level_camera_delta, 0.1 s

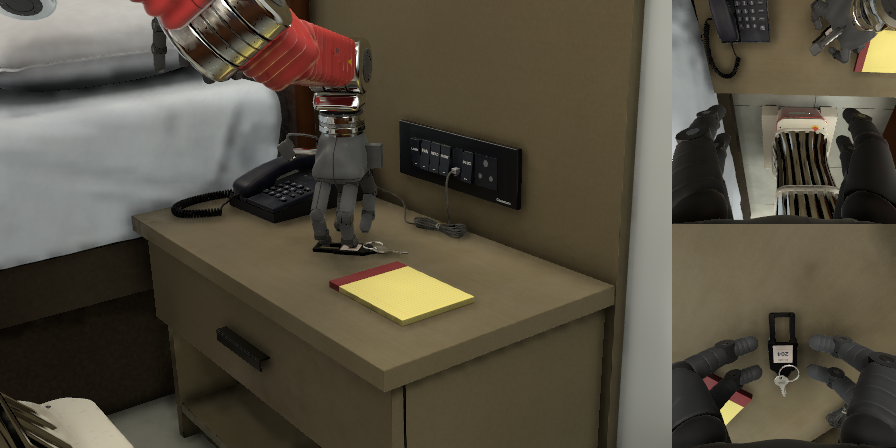R -4 422 1184, 0 100 0, 28 0 96, 50, tips 18 -33 132, 18 33 132, -18 33 132, -18 -33 132. L -189 180 1199, 0 100 0, 56 0 -83, 126, tips 18 74 147, 18 -74 147, -18 -74 147, -18 74 147. Camera 838, -1 32 95, 100 4 0

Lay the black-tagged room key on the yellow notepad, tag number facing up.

R499506499500501500498t500500499i500499498m500499498r500501498 L500500500500500500500
